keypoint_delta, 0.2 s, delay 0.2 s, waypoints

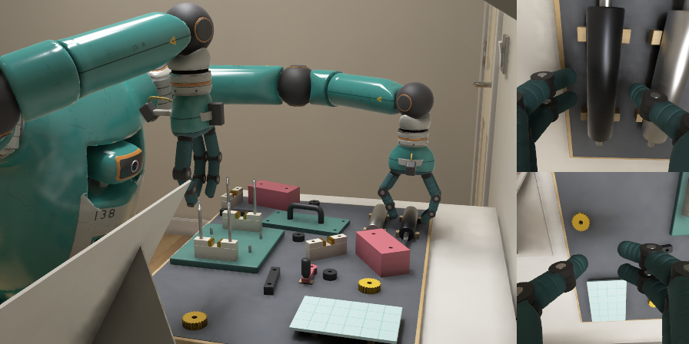R -97 276 886, 1 100 1, 30 -1 95, 26, tips 0 -22 146, 12 21 147, -12 21 147. L 300 437 1216, 0 100 0, -95 0 30, 46, tips 0 32 145, 12 -31 147, -12 -31 147. Base. Camera 1285, -1 27 96, 100 2 0

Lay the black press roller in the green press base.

R500500500499500496501500504t500500500i500500500m500500500 L500513500496500502504500499t500500500i500501500m500501500 B500500500
